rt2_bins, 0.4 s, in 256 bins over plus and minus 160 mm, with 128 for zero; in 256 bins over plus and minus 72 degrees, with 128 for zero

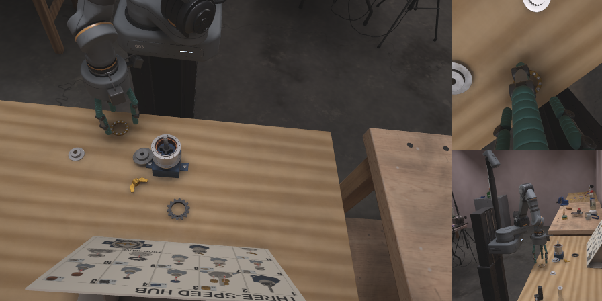R 342 -62 47, -1 0 -100, 4 -100 0, 74. Base. Camera 868 162 795, -52 9 -85, -3 99 12

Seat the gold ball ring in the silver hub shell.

0 129 128 126 128 128 128 106 128 128 128
